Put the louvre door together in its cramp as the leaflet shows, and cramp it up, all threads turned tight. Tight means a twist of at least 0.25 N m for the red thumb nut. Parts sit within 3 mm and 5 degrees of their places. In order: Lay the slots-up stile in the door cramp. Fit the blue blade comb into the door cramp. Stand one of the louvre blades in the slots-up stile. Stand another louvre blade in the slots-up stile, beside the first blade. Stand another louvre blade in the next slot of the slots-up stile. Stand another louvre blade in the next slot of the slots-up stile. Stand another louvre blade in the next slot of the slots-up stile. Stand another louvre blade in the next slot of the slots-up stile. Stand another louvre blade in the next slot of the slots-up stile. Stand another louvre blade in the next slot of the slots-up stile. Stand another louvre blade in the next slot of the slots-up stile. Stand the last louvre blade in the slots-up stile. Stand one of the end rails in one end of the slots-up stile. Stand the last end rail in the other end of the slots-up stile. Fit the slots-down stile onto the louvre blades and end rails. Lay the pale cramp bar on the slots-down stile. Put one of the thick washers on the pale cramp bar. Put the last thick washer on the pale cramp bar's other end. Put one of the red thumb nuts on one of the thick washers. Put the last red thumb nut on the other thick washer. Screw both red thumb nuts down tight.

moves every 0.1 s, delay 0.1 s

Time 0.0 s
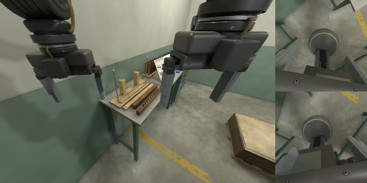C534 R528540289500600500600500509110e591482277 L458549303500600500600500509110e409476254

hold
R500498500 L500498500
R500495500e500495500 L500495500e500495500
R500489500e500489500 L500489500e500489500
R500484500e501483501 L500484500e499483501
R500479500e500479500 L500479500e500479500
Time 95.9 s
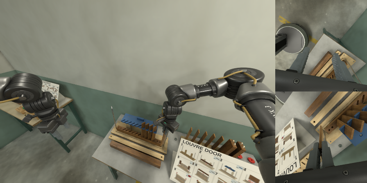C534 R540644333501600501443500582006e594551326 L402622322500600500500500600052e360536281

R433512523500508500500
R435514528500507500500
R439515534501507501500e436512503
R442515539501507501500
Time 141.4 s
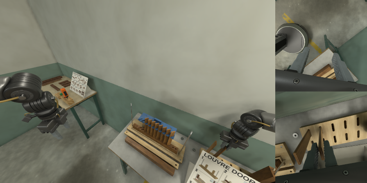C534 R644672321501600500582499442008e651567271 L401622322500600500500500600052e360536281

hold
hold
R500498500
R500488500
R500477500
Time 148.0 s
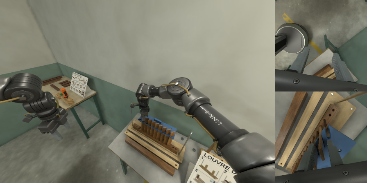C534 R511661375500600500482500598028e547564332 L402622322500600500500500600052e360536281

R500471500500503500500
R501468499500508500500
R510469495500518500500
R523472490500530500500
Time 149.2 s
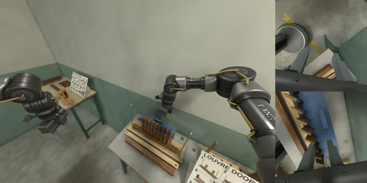C534 R551643360500600501569499573028e596550326 L401622322500600500500500600052e360536281

R569503474500530500500e561505466
R570503473500531500500e557504462
R569503473500532500500e556505457
R568504473499533500500e550508456
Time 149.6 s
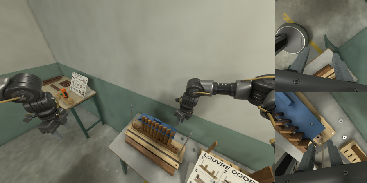C534 R577644349500600501592499539028e620552312 L401622322500600500500500600052e360536281

R568505473499533500500e548509452
R568507474500534500500e541510452
R569510475500535500500e536512452
R569512476500536500500e532513452
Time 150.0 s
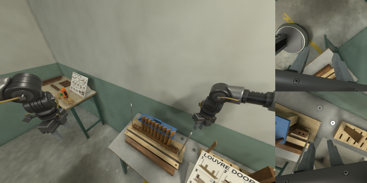C534 R603645339500600500600500496028e638555294 L402622322500600500500500600052e360536281

R564515478500535500500e526513457
R556519481500531500500
R540522486500522499500
R522524493500512499500
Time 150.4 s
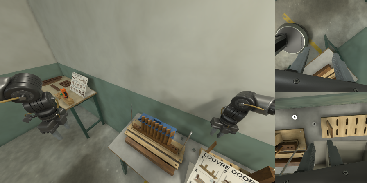C534 R627652330499600500588501452028e648561277 L401622322500600500500500600052e359536281

R507519498
R501511500
hold
hold
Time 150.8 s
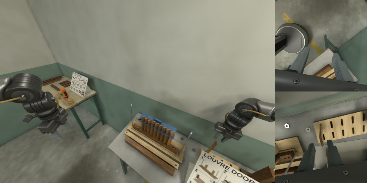C534 R633659328500600500582500443028e649563275 L401623322500600500500500600052e360536281

hold
hold
R500510500
R500520501499500500500
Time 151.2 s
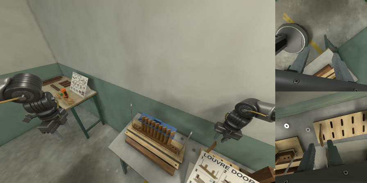C534 R633659328500600501582500443028e649564276 L401622322500600500500500600052e360536281

R500526500
R499525501
R500521500
R500516500
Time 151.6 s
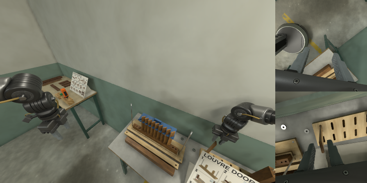C534 R633667328500600499582499443028e648566278 L402622322500600500500500600052e360536281

R500509499
hold
hold
hold
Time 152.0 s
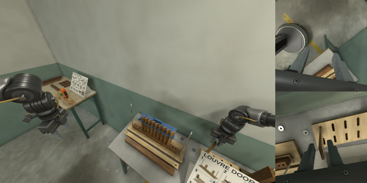C534 R633672328500600499582499443028e647568280 L401622322500600500500500600052e360536281

hold
hold
R500499500500500500472
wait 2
R500500500
hold
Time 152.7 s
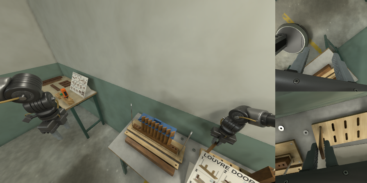C534 R633672328500600500582500443008e647568280 L401622322500600500500500600052e360536281

hold
R500494500
R500484500
R499473500
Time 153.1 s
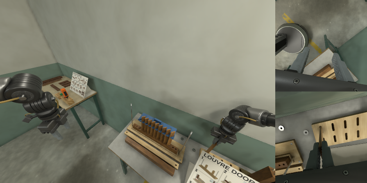C534 R633670328500600500582500443006e647568279 L401622322500600500500500600052e360536281

R499467500
R493465499500496500500
R483464498500490500500
R465467495500481500500
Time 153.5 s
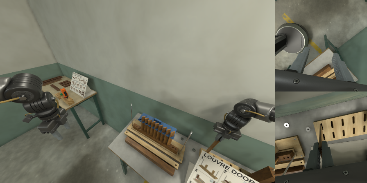C534 R632658328500600500584500445006e649564276 L401622322500600500500500600052e360536281

R449474491500474500500e494488510
R436482486499471500500
R431488482499472500500
R430493480499473500500
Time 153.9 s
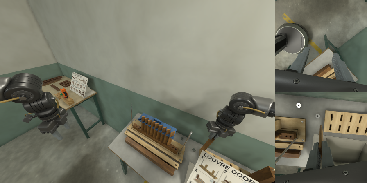C534 R612648324501600500597499475006e648560279 L401622322500600500500500600052e360536281

R430496480499474500500
R429498484499475501500e465486549
R428500490499475501500e454481556
R427501497499473501500
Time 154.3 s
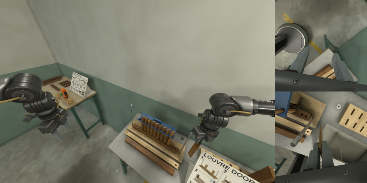C534 R582647318501600501599499513006e633555300 L401622322500600500500500600052e359536281

R427502505499472501500
R428504514499471501500
R431505523500471500500e431499544
R434506530500470500500e434500536
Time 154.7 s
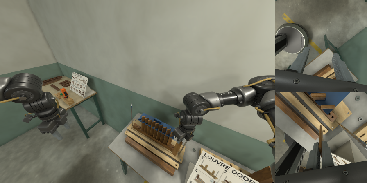C534 R558648322501600499589500545006e616554315 L402622322500600500500500600052e360536281

R438505536500470501500e437499528
R440506539500470501500
R442506543501470501500
R444508545501470500500
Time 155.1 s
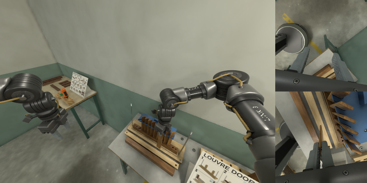C534 R535651336501600499565500576006e591554328 L402623322500600500500500600052e360536281

R446506548501471500500
R448506549501471500500
R449507550501471501500
R451507549501471501500
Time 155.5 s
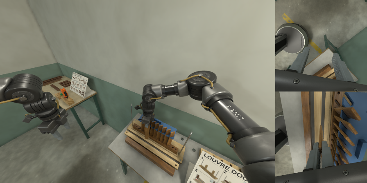C534 R514653354501600499530500595006e567556332 L402623322500600500500500600052e360536281

R455506547501472500500
R460505543501474500500
R469503536501477500500
R479500526501483500500
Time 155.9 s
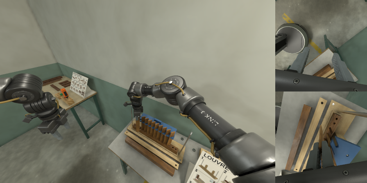C534 R497656372501600499494501600006e539561330 L402623322500600500500500600052e360536281

R490499515501490500500
hold
hold
hold
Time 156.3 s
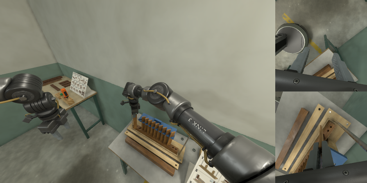C534 R493655377501600500482500598006e526566326 L402623322500600500500500600052e360536281

hold
hold
hold
R500500499
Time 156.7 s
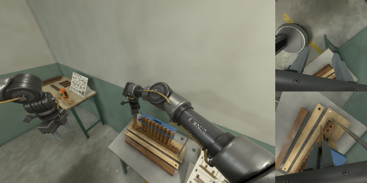C534 R494655377501600500482500598006e526566326 L402623322500600500500500600052e360536281

hold
hold
hold
hold
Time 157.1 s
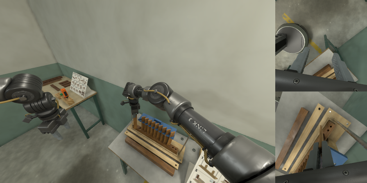C534 R493656377501600500482500598006e525566326 L401623322500600500500500600052e360536281

R504499501
R510499502501500501500
R515499504
R517499504
R518499504
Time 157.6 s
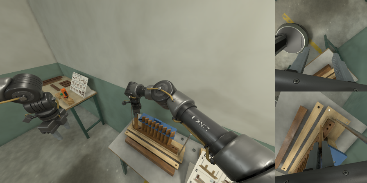C534 R497655378500600501482499598006e531564328 L402623322500600500500500600052e360536281

R519500503
R516503502
R512506502
R506508501
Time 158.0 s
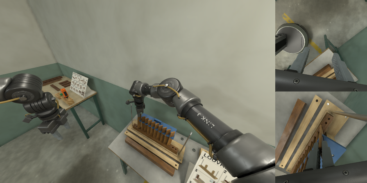C534 R503656379500600501482499598006e537563330 L402623322500600500500500600052e360536281

R503509501
R501510500
R500510500
R500507499
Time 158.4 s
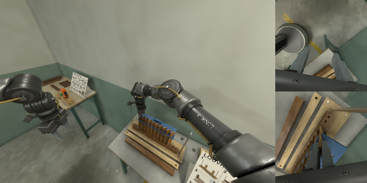C534 R505659379500600501482499598006e537566330 L401623322500600500500500600052e360536281

hold
hold
hold
R500503500499500500522
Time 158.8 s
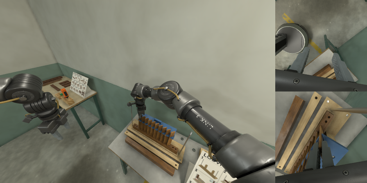C534 R505660379500600501482499598006e537567330 L402623322500600500500500600052e360536282

hold
R500503500
hold
R500497500
